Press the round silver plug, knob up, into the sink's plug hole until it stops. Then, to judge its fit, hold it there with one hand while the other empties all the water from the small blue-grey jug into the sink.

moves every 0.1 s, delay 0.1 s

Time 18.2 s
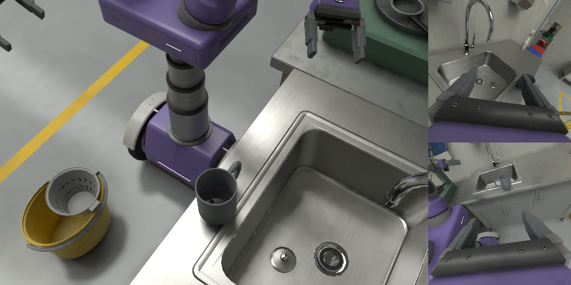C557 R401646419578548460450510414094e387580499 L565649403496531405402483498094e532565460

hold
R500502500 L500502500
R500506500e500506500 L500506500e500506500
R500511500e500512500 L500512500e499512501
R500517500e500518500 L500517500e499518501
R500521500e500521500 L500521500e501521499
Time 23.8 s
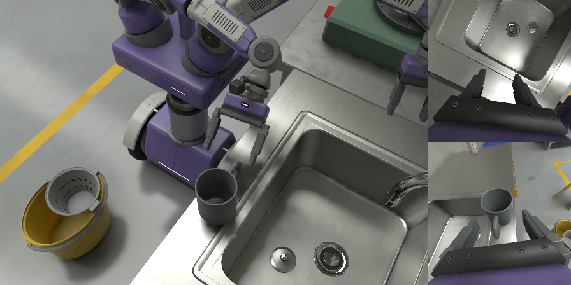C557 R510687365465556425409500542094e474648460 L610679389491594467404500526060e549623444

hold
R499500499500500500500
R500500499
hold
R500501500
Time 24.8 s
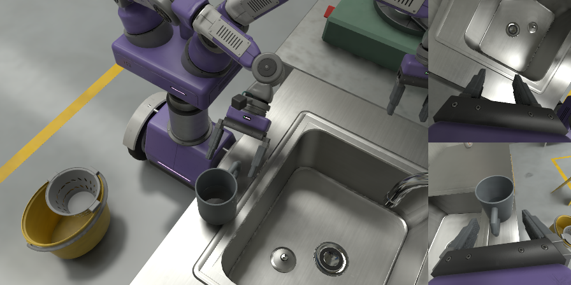C557 R510697363464557427410500544094e478655458 L610679389491594467404500527060e549623444

R497527490
R497521493
R498516495
R499509497
hold
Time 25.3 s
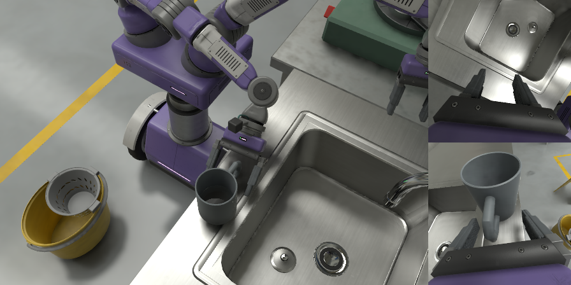C557 R509709359464557426410500544094e478663455 L610679389491594467404500526060e549623444

R500500500
hold
R500500500500500500460
R500500500500500500460
R500500501500500500460
R500500501500500500460
hold
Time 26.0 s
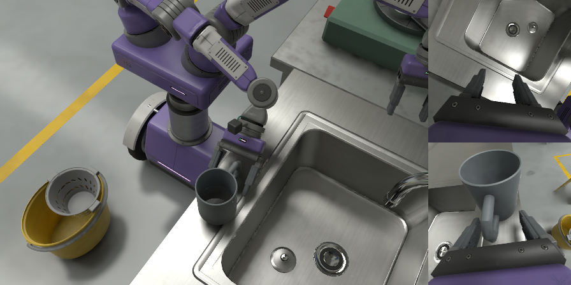C557 R509710359464557426410500544075e478664455 L610679389491594467404500526060e549623444

hold
hold
hold
R500500500500500500460
R500500500500500500460
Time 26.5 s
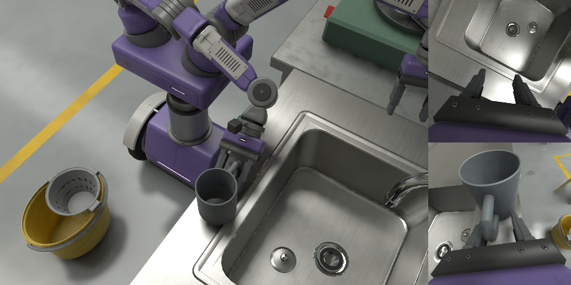C557 R509710359464557426410500544050e478663455 L610679389491594467404500526060e549623444

R500500500500500500464
hold
hold
hold
hold
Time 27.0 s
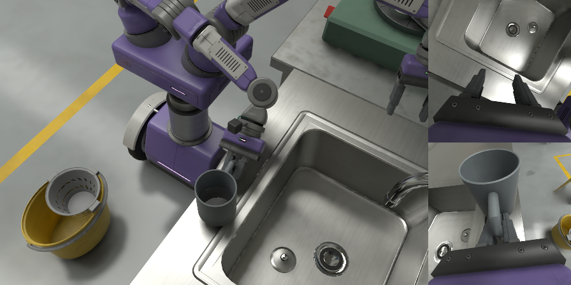C557 R509710359464557426410500544017e478663455 L610679389491594467404500526060e549623444

hold
R500492500 L494505494
R500484499500499500500 L487510487
R498481497499496500500 L478516480
R495484495499492500500 L471520474499500500497
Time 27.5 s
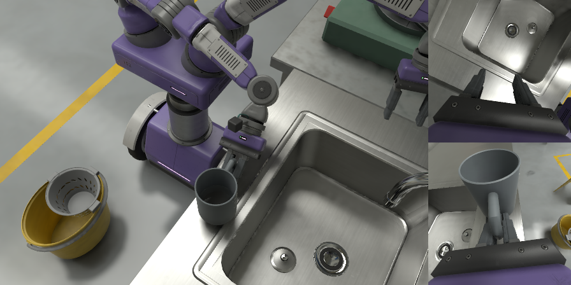C557 R509707359465558427410500543017e478662455 L607681386491594468404500527060e548623443

R492489490499487500500 L467523471
R490494487499483500500 L467524470500500500496
R489498487500480500500 L467524469
R489498488500479500500e467479498 L467524470
R489497488499479500500 L467524470
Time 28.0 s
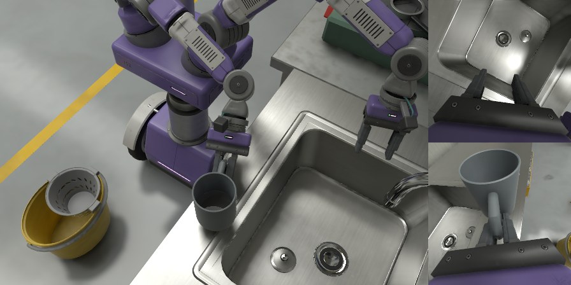C557 R505702354486558420402500518017e463649454 L590694371491594467404500527056e543621441

R488497488499480500500 L467525470500500500497
R488498489500481500500 L467525470
R490498490499482500500 L467524470e500509485
R493498492499486500500 L467524470e500510483
R495498495500492500500 L468525471e498512480
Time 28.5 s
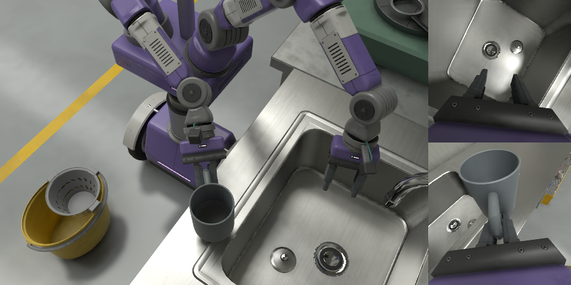C557 R499702347517558420402500480017e446645451 L572707354491594468404500527053e542625433

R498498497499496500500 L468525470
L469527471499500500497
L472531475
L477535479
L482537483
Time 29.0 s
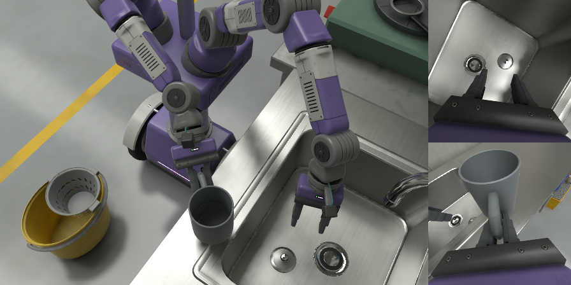C557 R497702346523557421404499472017e442646450 L555723338491594467404500527052e540633421

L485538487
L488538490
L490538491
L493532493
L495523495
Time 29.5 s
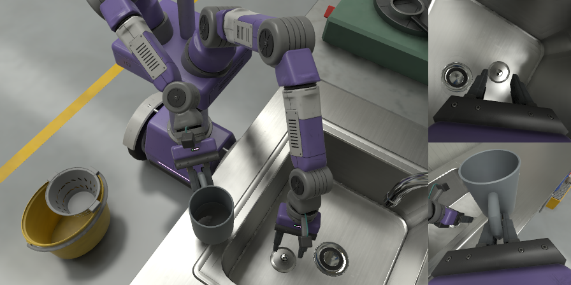C557 R497701346523557421404499472017e442646450 L547744331491594467404500527050e539645410

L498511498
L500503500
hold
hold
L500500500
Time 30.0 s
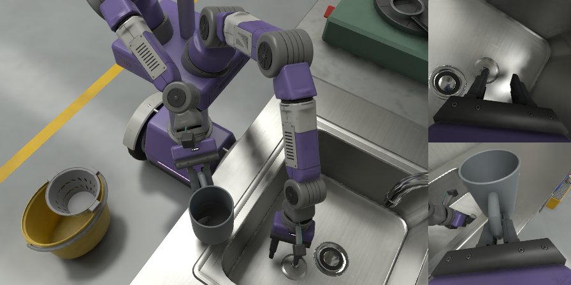C557 R497701346523557421404500472017e442646450 L546750330491594467404500527050e538649407

hold
L500499500
L502495498500498500500
L506491496500494500500
L514493491500487500500
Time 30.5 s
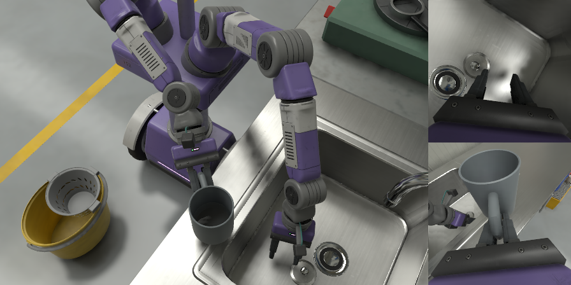C557 R498702346523557421404499472017e442646450 L546749329491594467403500525050e538649407

L521498485500481500500e496510492
L524501483500479500500
L523501485500480500500
L516504489500485500500
L509508494500492499500
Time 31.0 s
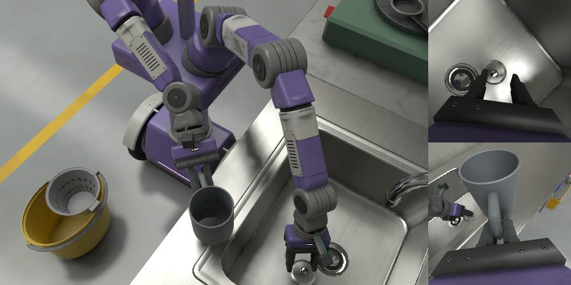C557 R498702346523557421404499472017e442646450 L557748322502594466400500493050e535653403

L504506498500497499500
L501502499500499500500
R500498500499500499500 L500500500
hold
hold
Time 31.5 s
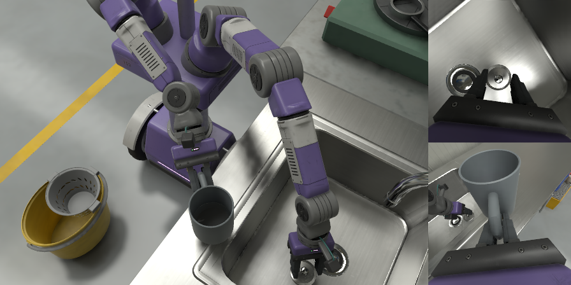C557 R498701346523557421404500472017e442645450 L559750321505594467401500486050e534657401

L500504500500500500495
L500509500500500500490e497506497
L501512500e497507497
L500511500
hold
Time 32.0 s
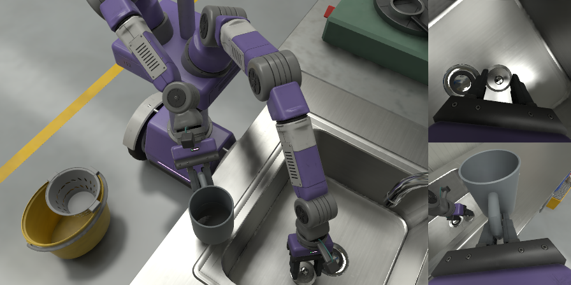C557 R498702346523557421404500472017e442646450 L559753321505594467401500486043e534659400

L500502500
hold
L500500500500500500460
hold
hold
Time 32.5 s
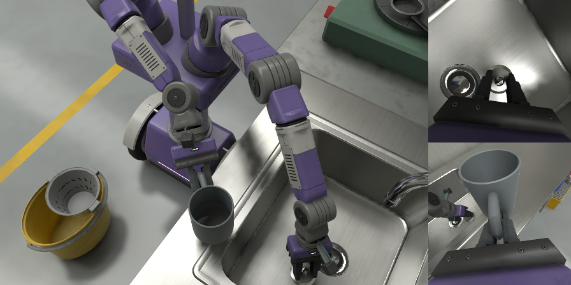C557 R498701346523557421404500472017e442645450 L559755321505594467401500486026e534660400

hold
hold
hold
L501491501
L503483502
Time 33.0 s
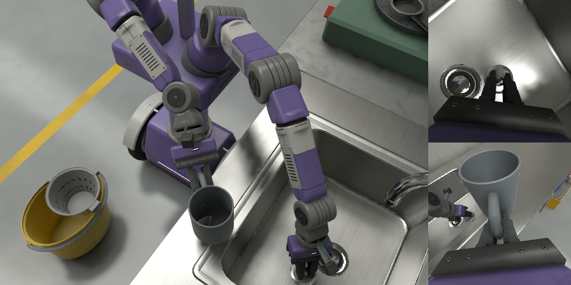C557 R498701346523557421404500472017e442646450 L559755321505594467401500486019e534660400

L515483507500498500500
L528490514500495500500
L537496518500494500500
L538499518500494500500
L529503514500496500500
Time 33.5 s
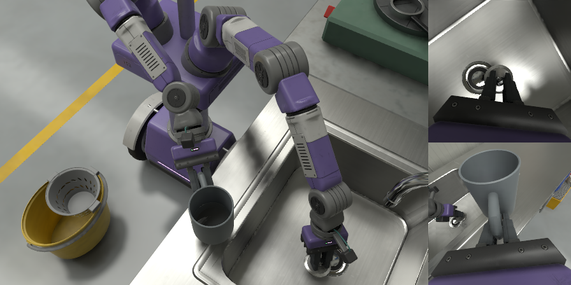C557 R498701346523557421404500472017e442646450 L570749326507594467402500480019e538655403

L517507508500497500500
L507506503
hold
hold
L500499500
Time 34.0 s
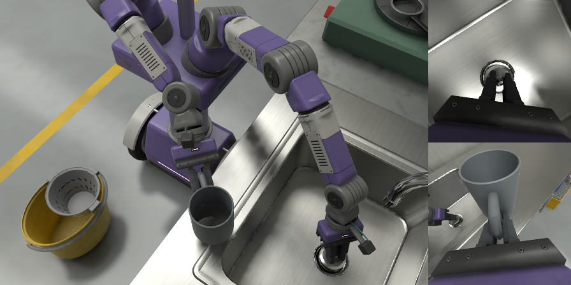C557 R498701346523557421404500472017e442646450 L579751330509594467403500475019e542657405

L500500500
L500504500
L501507500
L501508500
L500507500
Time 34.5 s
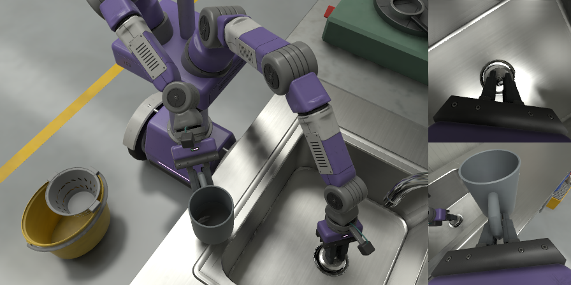C557 R498701346523557421404500472017e442646450 L579753330509594467403500475019e542658404

L499506500
L500505500
L500504500
L500505500
hold
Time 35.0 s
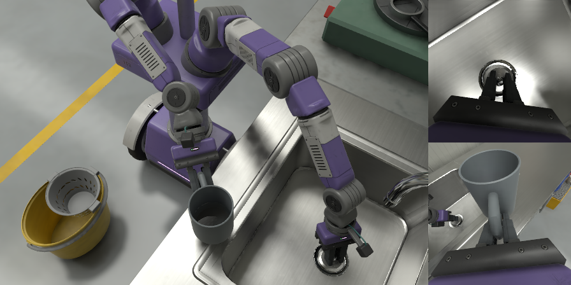C557 R497701346523557421404500472017e442645450 L579755330509594467403500475019e543660404

R500500499500500500500
hold
hold
R502498496497499503500
R504497492495497506500
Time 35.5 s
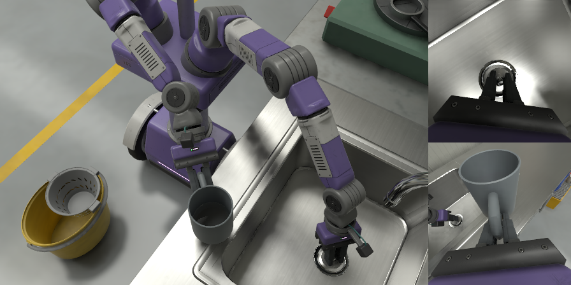C557 R497701346523557421404500472017e442646450 L579755330509594467403500475019e543660404

R506497488493494509500
R506497484491493512500
R507496482489492513500
R508495482489492513500
R507495483489492514500
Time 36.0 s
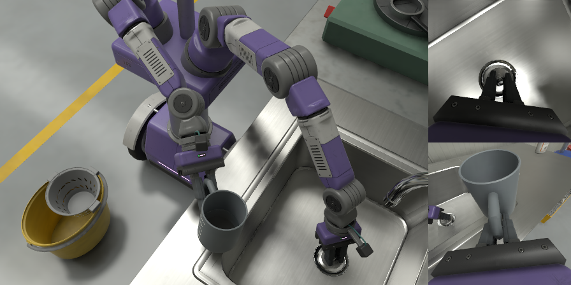C557 R500700340522550417410478463017e447650448 L579755330509594467403500475019e543660404

R507495484489492514500
R506496486489492513500
R505497487490492513500
R505497488490493513500
R505498490489493513500
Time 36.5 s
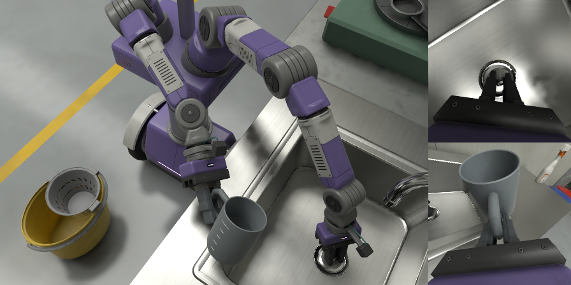C557 R503698332524540411426449457017e453657446 L579755330509594467403500475019e543660404

R504498491489492514500
R504499492490492514500
R504498493489493513500
R504499493489493513500
R502499494489494512500
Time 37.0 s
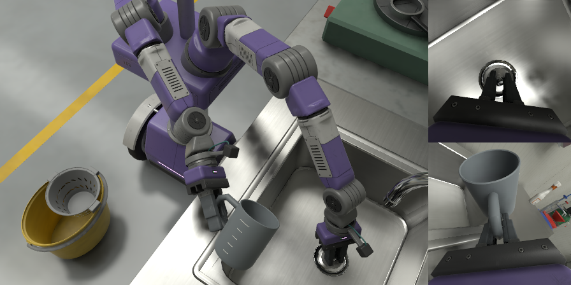C557 R506698328528529408449424461017e454662445 L579755330509594467403500475019e543660404

R502497495489495510500
R502497496489496509500
R502497497489497509500
R502497498489498508500
R502495498489498507500
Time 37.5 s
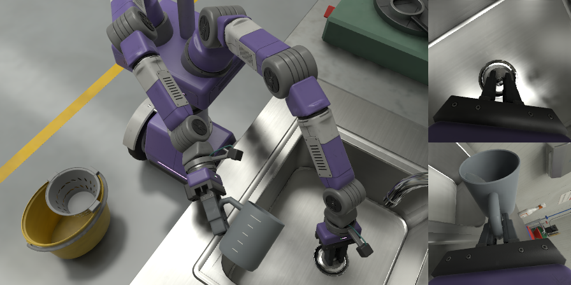C557 R507697326531516406469408474017e451668442 L579755330509594467403500475019e543660404

R502495499489498507500
R502495499489498507500
R503495500489498507500
R503495501489498508500
R503493501489498508500
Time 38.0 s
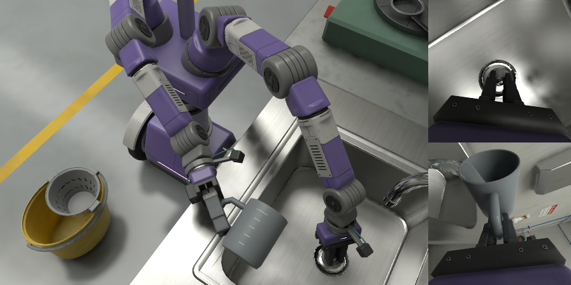C557 R508694325534501406484402493017e450672441 L579755330509594467403500475019e543660404

R504492502488498507500
R504491503487497508500
R505490503486497508500
R504490503486498508500
R505491503487498508500
